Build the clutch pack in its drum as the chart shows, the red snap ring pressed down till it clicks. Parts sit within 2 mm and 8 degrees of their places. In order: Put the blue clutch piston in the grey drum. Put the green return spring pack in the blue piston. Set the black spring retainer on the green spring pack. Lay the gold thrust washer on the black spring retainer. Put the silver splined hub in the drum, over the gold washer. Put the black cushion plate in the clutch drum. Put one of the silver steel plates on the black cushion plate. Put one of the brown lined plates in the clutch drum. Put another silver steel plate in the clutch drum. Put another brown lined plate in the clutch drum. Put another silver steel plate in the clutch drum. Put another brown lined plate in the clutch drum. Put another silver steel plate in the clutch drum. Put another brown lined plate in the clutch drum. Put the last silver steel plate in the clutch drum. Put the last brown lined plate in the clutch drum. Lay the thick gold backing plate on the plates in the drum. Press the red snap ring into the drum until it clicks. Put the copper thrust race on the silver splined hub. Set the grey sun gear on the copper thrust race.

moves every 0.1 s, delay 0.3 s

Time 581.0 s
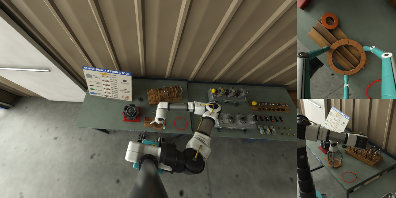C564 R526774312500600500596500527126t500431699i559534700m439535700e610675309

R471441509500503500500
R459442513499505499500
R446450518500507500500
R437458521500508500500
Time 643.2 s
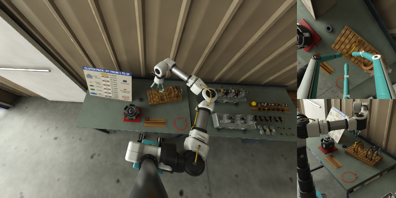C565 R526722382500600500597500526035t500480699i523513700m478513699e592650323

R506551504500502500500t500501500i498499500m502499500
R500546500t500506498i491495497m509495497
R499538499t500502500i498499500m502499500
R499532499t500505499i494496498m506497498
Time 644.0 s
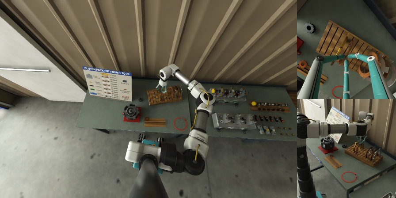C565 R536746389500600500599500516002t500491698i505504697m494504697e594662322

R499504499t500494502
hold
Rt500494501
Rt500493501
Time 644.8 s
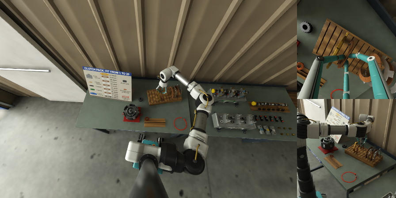C565 R537749389499600500599501516012t500489698i512507700m489506699e594664322

Ri496498500m504498500
Ri496498500m504498500
Ri496498500m504498500
Rt500499500i498499499m502499499
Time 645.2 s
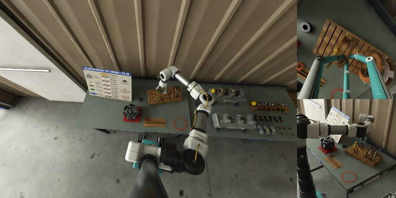C565 R536749389499600500599501516005t500490698i507504699m492504699e594664322

Rt500503499i493496497m506496497
R496497498t500505499i491495496m509495496
R497488498
R497475496
R499459491
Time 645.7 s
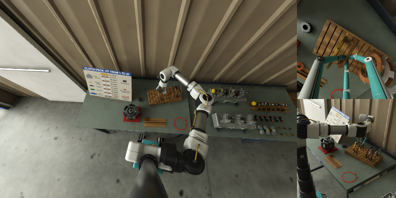C565 R536749389499600500599501516000t500492698i504502700m495503699e593664322

R502453480
R506463461
R508478443
R507490430500501499500
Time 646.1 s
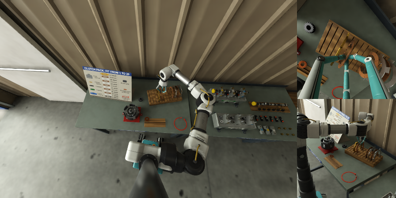C565 R536741387500600500599500516000t500491699i504502699m495503699e596659321

R503495425
R495497423500502500500
R487498424499503500500
R478499426499504500500e514499489
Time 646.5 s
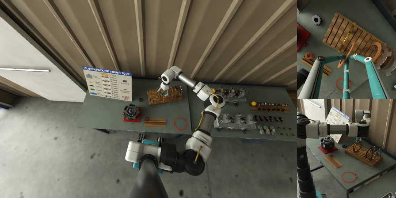C565 R538736372500600501599500516000t500491699i504502699m495503699e605657316

R471499428499505500500
R463499432499506500500
R458499434499507500500
R454499436499507500500
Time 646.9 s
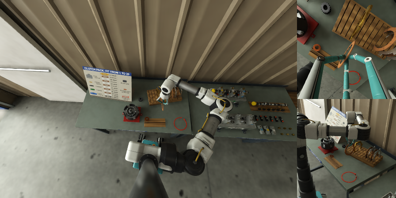C565 R533735347500600501599500512000t500491699i504502699m495503699e613656310

R453502438499507500500
R455511442499506500500
R461522449499506500500
R471533462
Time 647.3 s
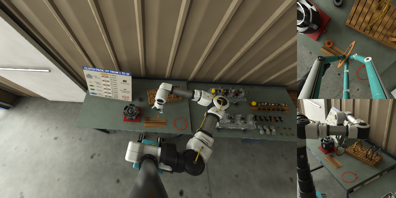C565 R522735330500600501600500506000t500491699i504502699m495503699e610657313

R482537475
R490533487
R496524493500501500500
R498514497
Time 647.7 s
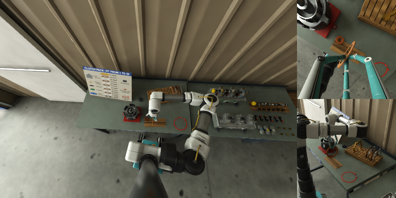C564 R512742316501600500600499500000t500491699i504502699m495503699e600662319

Rt500505498i491495496m509495496
hold
hold
Rt500497502i499501501m500502501
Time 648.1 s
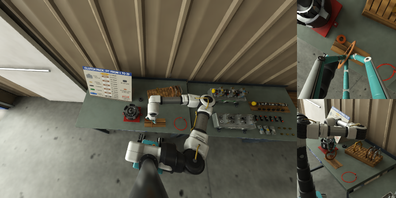C565 R510750314501600500600499499000t500493698i504500699m495501699e598668320

Rt500501502i498501501m503500501
R502500499t500495501i507506500m494505500
R509500499e513494494
R517501499e521495489
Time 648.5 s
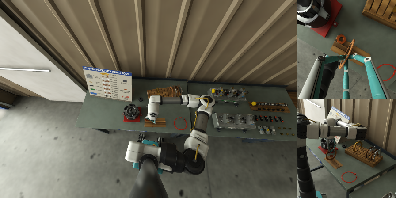C565 R510750314501600500600499499001t500491700i505501700m494502700e598668320

R524501499e526493485
R527502499e531497481
R529503499e532497479
R532506499
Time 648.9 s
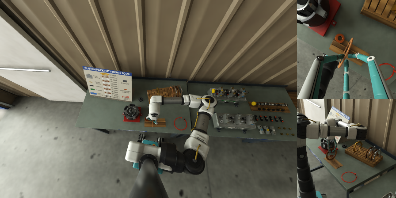C565 R514750314500600500600500499013t500487699i511506699m489506699e602666318

R537513499
R540520499
R540529499
R537535499
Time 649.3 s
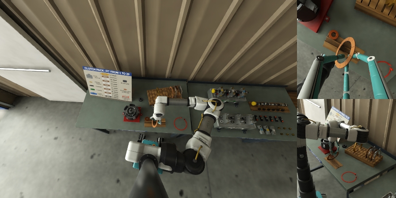C564 R524752314500600500600500499013t500487699i511506700m489507699e611666311

R532542499
R526543499
R519540499
R512531499t500495500i504502500m496502500
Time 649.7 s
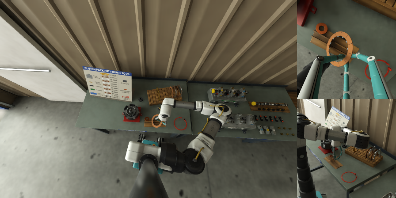C564 R535762314500600500600500499013t500487699i511507700m489507699e620669302

R507519499t500489500i510506500m492505500
Rt500489500i510505500
Rt500496500i506503500
Ri501500500m498501500
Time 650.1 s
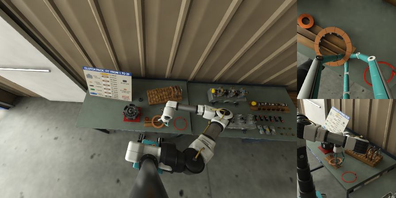C564 R540773314500600500600500499024t500481700i516509700m485509699e623674297

Ri498499500
R497496499
R495487499
R490482499500498500500t500495500i504502500m496502500e498490506
R483484500500493500500t500490500i509505500m491505500
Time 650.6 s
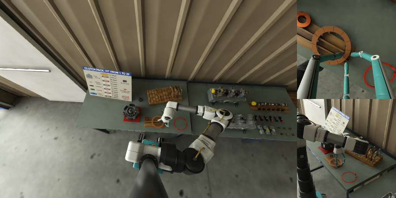C564 R541774314500600500600500499034t500477700i521512700m480512699e623674297

R477491500500488500500t500486500i513508500m487507500
R473497500500483500500t500484500i515509500m486508500
R472500499500481500500t500484500i515509500m485508500
R473501499500480500500t500483500i515509500m485509500
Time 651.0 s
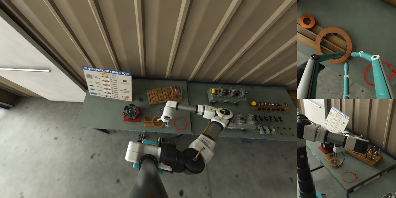C564 R539770314500600500600500501043t500471700i524514700m476514699e622672299

R475501499500481500500t500483500i515508500m485509500
R479500499500484500500t500483500i515508500m485509500
R484500499500488500500t500484500i515508500m485509500
R490500499t500484500i515509500m485508500
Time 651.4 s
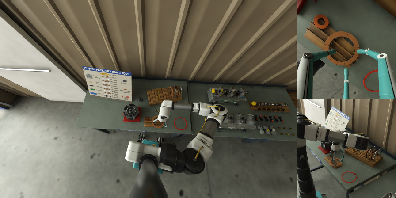C564 R530770314500600500598500521093t500447700i546526700m455526700e614673307

R494500499500496500500t500487500i512507500m488507500
hold
hold
R499499499
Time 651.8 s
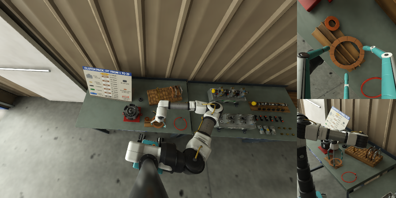C564 R526770314500600500594500533133t500427700i563536700m437536700e611673309

hold
R499499500500502500500
R499499500500505500500
R499499500500510500500
R499500500500516500500
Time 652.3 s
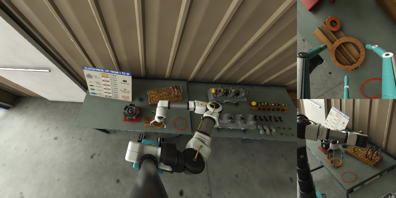C564 R526770314500600500594500534148t500420700i570540700m430540700e611673310

R498500501501521500500
R498501501501524500500
R498500501501525500500
R498501501500526500500
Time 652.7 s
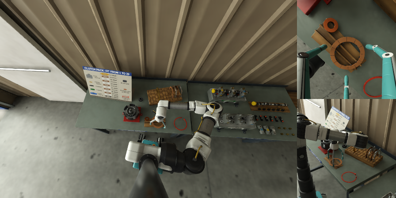C564 R526770314500600500598500522148t500420700i570540700m430540700e611675309

R498500501500526500500e501504497
R498501502500526499500
R499500501500526499500
R498501501500526500500
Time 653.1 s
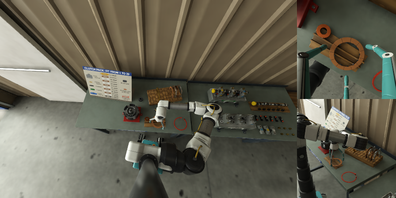C564 R525771315500600500600500495148t500420700i570540700m430540700e611677308

R499500501500526500500
R498501501501526500500
R498501501501525500500
R498503500501522500500
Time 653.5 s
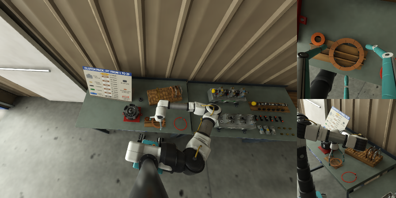C564 R525771315500600500595500468148t500420700i570540700m430540700e611679307

R499506500500518500500
R499511500
R499513500500506500500
hold
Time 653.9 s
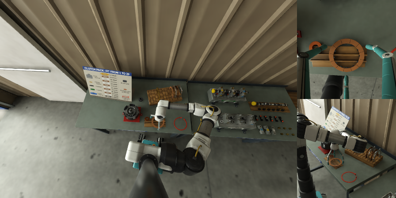C564 R525772316500600500586500448148t500420700i570540700m430540700e611681307

hold
hold
Rt500503500i498499500m503498500
Rt500509500i493496500m508495500
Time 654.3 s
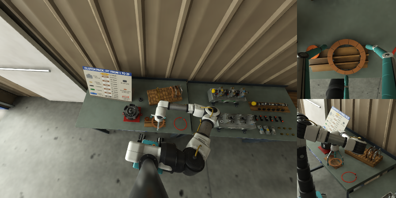C564 R525775316500600500581500442148t500420700i570540700m430540700e611684306

Rt500511500i491495500m509495500
Rt500509500i491495500m508496500
Rt500503500i496498500m505497500
Rt500506501i492496501m509494501
R499496499m509495501
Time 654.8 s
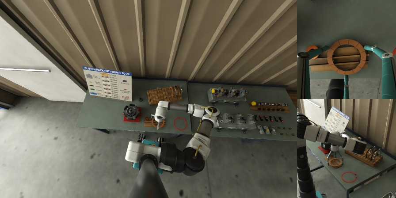C564 R525776316500600500581500442129t500430700i562535700m438536700e611684305

R498486500t500507500i491495500m510495500
R496472500500501500500
R491455502500502500500m509495501
R483444504500503500500i491495501
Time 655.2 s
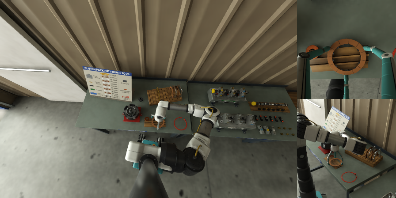C564 R525775316500600500581500442126t500431700i561535700m440535700e611684305

R472438507500505499500
R460440511500508499500e467475532
R447447514500510499500
R438456518500512500500
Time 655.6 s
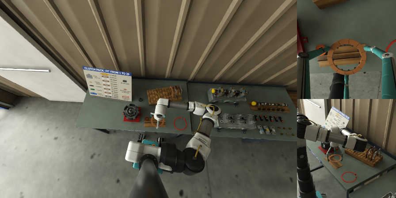C564 R521761317500600500580500440125t500432700i561535700m440535700e609678310

R431465519500513500500
R429471520500514500500
R427474520500514500500
R426475521500514500500
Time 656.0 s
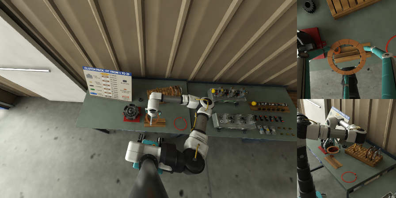C564 R505746322501600500572500431125t500432700i561535700m440535700e593673321

R426476521501514501500
R426478521501514501500
R426483521501515501500
R431495520501514500500
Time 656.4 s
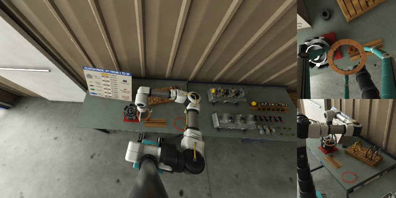C565 R484739329501600499562499421125t500432700i561535700m440535700e572670329

R444517516501511500500
R460534511501508500500
R478540506
R489533502
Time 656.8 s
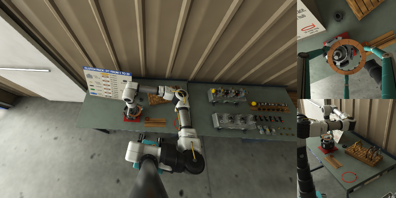C565 R466736335501600500551499414125t500432700i561535700m440535700e556668331

R496521500
hold
hold
hold
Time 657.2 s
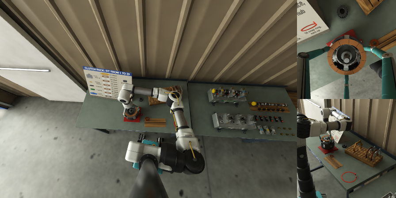C565 R459746337501600500546499411125t500432700i561535700m440535700e547673330

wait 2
R501501500500499501500
R501502500
R502505500
R501506500500499501500
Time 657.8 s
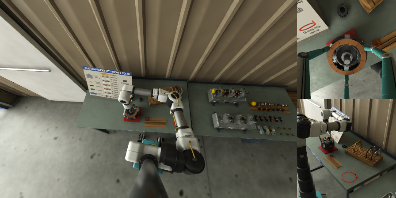C565 R459748337501600500546500411125t500432700i561535700m440535700e547674330

R501509499
R500510499
R500513499
R499514499
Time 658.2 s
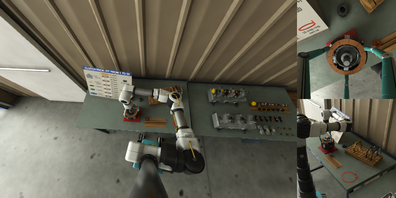C565 R459750338500600500547500412125t500432700i561535700m440535700e548675330

R499515499
R499514499
hold
hold
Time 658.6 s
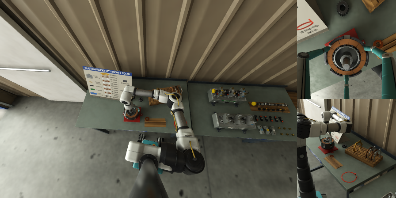C565 R459754338499600500547500412125t500432700i561535700m440535700e548677329

hold
hold
hold
R499500499
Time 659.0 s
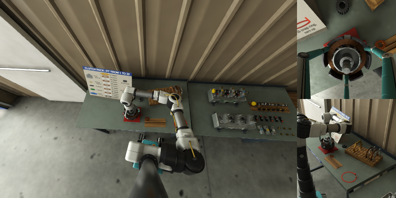C565 R459757338499600500547501412125t500432700i561535700m440535700e548679329

Rt500505501i494496501m506495501
Rt500502500i498499500m502498500
Rt500499500i501500500m500501500
R499499499t500499500i501501500m499501500
Rt500498500i501501500m499501500
Rt500498500i502501500m498501500
Rt500494500i505503500m495503500
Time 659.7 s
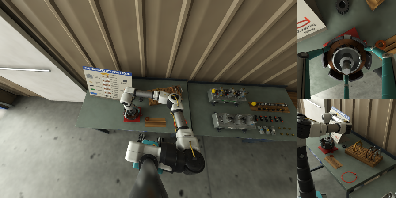C565 R459757338499600500547500412129t500430700i562535700m439536700e548679329

Rt500493500i505503500m494503500
hold
hold
R499497499t500499500
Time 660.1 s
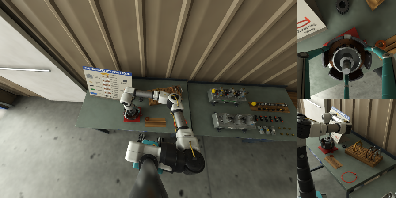C565 R459757338499600500547501412140t500424700i566538700m434538700e548679329

R499487499
R499473499
R500454499
R504442501500499500500t500502500i498499500m502499500
R519444509500494500500t500508500i493496500m506496500
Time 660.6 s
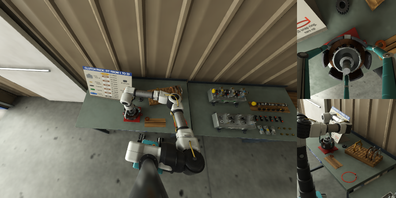C565 R459756338499600500547501412143t500422700i567539700m433539700e548677329

R538456518500488500500t500512500i490494500m509494500
R555470527500483500500t500512500i490494500m510494500
R564479531500480500500t500512500i490494500m510495500
R568484534500479500500t500512500i490494500m510495500
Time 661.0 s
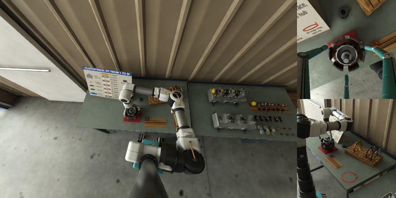C565 R460742338499600500548501413137t500425700i564537700m435538700e550671331

R569486534500479499500t500512500i490494500m510494500
R569487534500478499500t500512500i490494500m510494500
R569487534500478499500t500512500i490494500m510494500
R569487534500478499500t500512500i490494500m510494500
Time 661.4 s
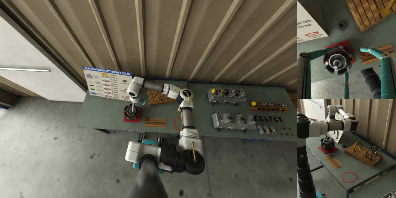C565 R480734348499600500566501425101t500444700i549528700m450529700e571665330

R569487535500479499500t500512500i489494500m510494500
R568487535500479499500t500512500i489494500m511494500
R568488534500478499500t500512500i489494500m511494500
R568488534500478499500t500512500i489494500m511494500
